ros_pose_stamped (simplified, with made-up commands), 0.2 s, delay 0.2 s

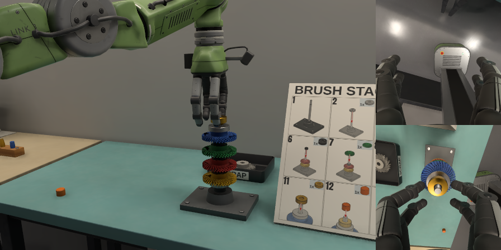R 509 -517 204, 0 0 -100, -98 17 0, 43, tips 18 -30 146, 18 30 147, -18 30 146, -18 -30 147. L 345 177 166, 0 0 -100, 0 -100 0, 126, tips 18 74 147, 18 -74 147, -18 -74 147, -18 74 147. Base. Camera -233 -551 360, 97 11 -23, 11 -99 -4
right_pose: {position: {x: 0.5086, y: -0.5170, z: 0.2037}, orientation: {x: 0.643, y: -0.766, z: 0.001, w: 0.001}}
right_gripper: {position: 0.0435}
right_thumb: {thumb_x: 0.0184, thumb_y: -0.0298, thumb_z: 0.1463}
right_index: {index_x: 0.0184, index_y: 0.0297, index_z: 0.1466}
right_middle: {middle_x: -0.0184, middle_y: 0.0296, middle_z: 0.1465}
right_ring: {ring_x: -0.0184, ring_y: -0.0298, ring_z: 0.1467}
left_pose: {position: {x: 0.3452, y: 0.1769, z: 0.1660}, orientation: {x: 1.000, y: 0.000, z: 0.001, w: 0.000}}
left_gripper: {position: 0.1261}
left_thumb: {thumb_x: 0.0184, thumb_y: 0.0740, thumb_z: 0.1466}
left_index: {index_x: 0.0184, index_y: -0.0741, index_z: 0.1465}
left_middle: {middle_x: -0.0184, middle_y: -0.0741, middle_z: 0.1465}
left_ring: {ring_x: -0.0184, ring_y: 0.0741, ring_z: 0.1465}
base: {forward: 0.0000, left: 0.0000, turn_left: 0.000}

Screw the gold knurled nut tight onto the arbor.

right_pose: {position: {x: 0.4926, y: -0.5218, z: 0.2040}, orientation: {x: 0.924, y: -0.382, z: -0.002, w: -0.003}}
right_gripper: {position: 0.0416}
right_thumb: {thumb_x: 0.0184, thumb_y: -0.0282, thumb_z: 0.1463}
right_index: {index_x: 0.0184, index_y: 0.0276, index_z: 0.1466}
right_middle: {middle_x: -0.0184, middle_y: 0.0277, middle_z: 0.1465}
right_ring: {ring_x: -0.0184, ring_y: -0.0279, ring_z: 0.1467}
left_pose: {position: {x: 0.3453, y: 0.1768, z: 0.1660}, orientation: {x: 1.000, y: 0.000, z: 0.001, w: 0.001}}
base: {forward: 0.0001, left: -0.0002, turn_left: 0.000}
